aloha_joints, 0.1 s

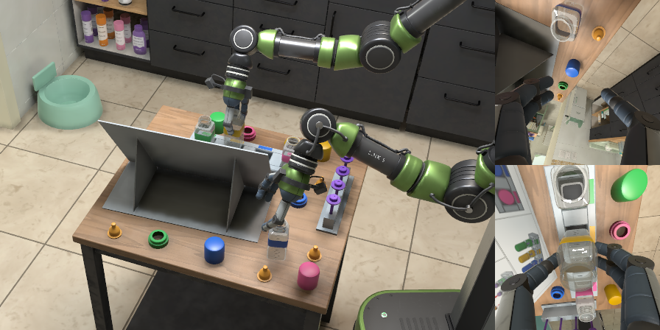R joints 13 31 59 38 -85 97, 660 -291 134, -2 -2 -100, -37 -93 2, 42, tips 0 -29 144, 12 30 146, -12 30 146. L joints -22 12 96 -41 -98 -68, 604 99 203, 44 -10 -89, 1 99 -11, 68, tips 0 43 145, 12 -42 147, -12 -42 147. Torso joints 754. Base. Camera 742 1143 1299, -6 -73 -68, -100 5 4
[-0.378, 0.215, 1.680, -0.711, -1.703, -1.186, 0.54, 0.000, 0.043, 0.145, 0.012, -0.042, 0.147, -0.012, -0.042, 0.147, 0.232, 0.545, 1.036, 0.670, -1.492, 1.695, 0.33, 0.000, -0.029, 0.144, 0.012, 0.030, 0.146, -0.012, 0.030, 0.146, 0.754, 0.000, 0.000, 0.000]

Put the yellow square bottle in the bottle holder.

[-0.373, 0.216, 1.678, -0.602, -1.774, -0.861, 0.54, 0.000, 0.043, 0.145, 0.012, -0.042, 0.147, -0.012, -0.042, 0.147, 0.235, 0.544, 1.022, 0.674, -1.483, 1.668, 0.22, 0.000, -0.006, 0.137, 0.012, 0.010, 0.140, -0.012, 0.010, 0.140, 0.754, 0.000, 0.000, 0.000]
